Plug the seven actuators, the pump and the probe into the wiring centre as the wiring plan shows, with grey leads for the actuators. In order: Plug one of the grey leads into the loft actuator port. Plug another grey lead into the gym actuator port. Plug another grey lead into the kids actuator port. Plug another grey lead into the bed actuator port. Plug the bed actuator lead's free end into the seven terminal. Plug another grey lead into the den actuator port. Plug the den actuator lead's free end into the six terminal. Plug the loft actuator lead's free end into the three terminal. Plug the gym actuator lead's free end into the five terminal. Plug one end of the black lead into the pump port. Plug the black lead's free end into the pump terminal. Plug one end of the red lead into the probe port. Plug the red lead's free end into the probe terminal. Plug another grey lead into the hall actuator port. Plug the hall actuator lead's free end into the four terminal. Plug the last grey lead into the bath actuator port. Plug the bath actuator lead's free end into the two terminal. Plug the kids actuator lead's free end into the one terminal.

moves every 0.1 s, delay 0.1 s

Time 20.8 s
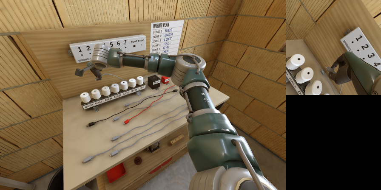C541 R442578383495591541423470556002t516535624i515561625m506545565r490541558l478541553e543547337 E467541

R519483496516491497500e528494495
R519485498516490497500
R520488499516490497500
R520491500516491497500
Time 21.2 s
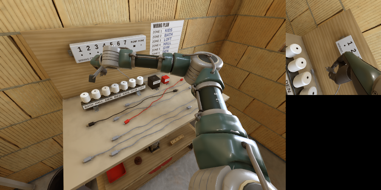C541 R450572384492579560415463537002t516535624i515561625m506545565r490541558l478541553e555545334 E467541

R521493502516491497500
R522496503516490497500
R523499505516490497500
R523502506516491496500
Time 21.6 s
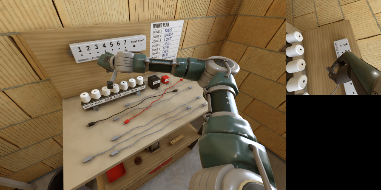C541 R459570387485564576409461515002t516535624i515561625m506545565r490541558l478541553e567549331 E467541

R523505508516491496500
R524509509516490496500
R525511512516490496500
R526513513516491495500
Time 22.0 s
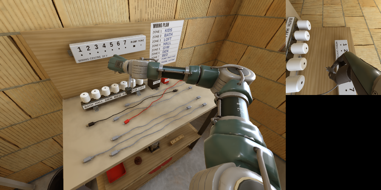C541 R467573391479548585407465497002t516535624i515561625m506545565r490541558l478541553e578554325 E467541

R526513514516491495500
R527512515516490495500
R528512515516490495500
R528510515515490494500
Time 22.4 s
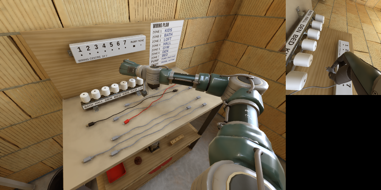C541 R480578398468528591406477474002t516535624i515561625m506545565r490541558l478541553e586560320 E467541

R529507515514489493500
R530498515512488492500
R531495514510488491500
R529498509507489491500t500505499i501493498
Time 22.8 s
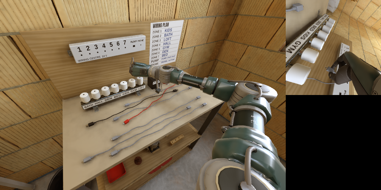C541 R491578404457518588410492458002t516535624i515561625m506545565r490541558l478541553e591561316 E467541

R525509502504492492500i501494498
R516518496502496495500
R507521493
R501514494
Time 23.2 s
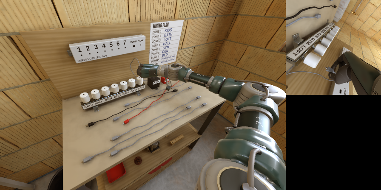C541 R498585404452518586413500451003t515535624i516560625m506545565r490541558l478541553e593562314 E467541

R500505497
hold
hold
hold
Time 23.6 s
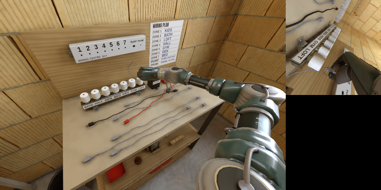C541 R498586404452518586413500451003t515535624i516560625m506545565r490541558l478541553e594562313 E467541

hold
hold
hold
R499501499502499501500
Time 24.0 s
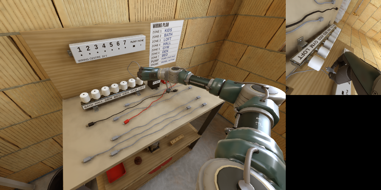C541 R498586404452518586413500451003t515535624i516560625m506545565r490541558l478541553e594562313 E467541

R498504499505499502500
R498508499505500502500
R499509499
R500509499502500500500
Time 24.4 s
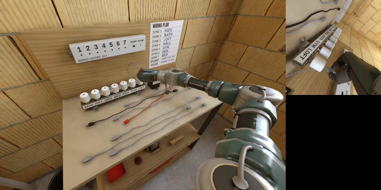C541 R498589404451512586413501451003t515535624i516560625m506545565r490541558l478541553e593564314 E467541

R501508500501500500500
R501505500
Rt502507498i501493498r499501499l500500499
Rt502508498i501492498m500500499
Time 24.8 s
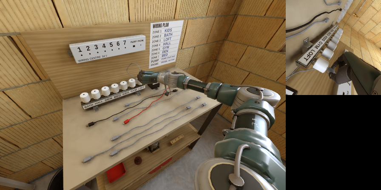C541 R498591404451512586413501451002t514535624i516560625m506545565r490542558l478541553e593565314 E467541

Rt503510497i502491497m500500498
Rt503512496i502489496r500501499
R500504499t503519493i503481493
R501507500t504524490i504476490
